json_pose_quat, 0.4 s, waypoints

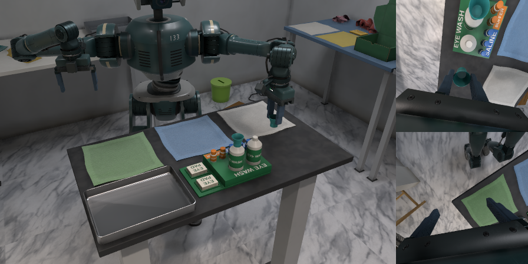R 289 -301 1025, 0 1 -100, 0 100 1, 110. L 525 374 995, 0 1 -100, -94 -35 0, 36. Base. Camera 1494 45 1575, -84 6 -54, 8 100 -1
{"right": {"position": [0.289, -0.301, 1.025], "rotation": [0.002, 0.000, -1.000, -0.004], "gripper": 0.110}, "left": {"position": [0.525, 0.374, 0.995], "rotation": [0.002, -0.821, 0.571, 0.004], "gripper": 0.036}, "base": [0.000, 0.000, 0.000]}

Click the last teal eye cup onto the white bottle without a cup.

{"left": {"position": [0.542, 0.315, 0.987], "gripper": 0.029}}
